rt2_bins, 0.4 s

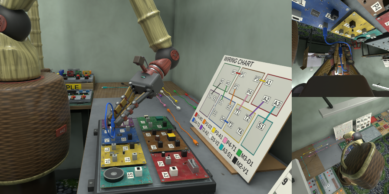R 467 -106 923, -36 -74 -56, 90 -43 -1, 10. Base. Camera 711 -701 1160, -25 93 -26, 96 26 1

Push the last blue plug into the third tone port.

0 129 125 116 127 128 128 241 128 128 128
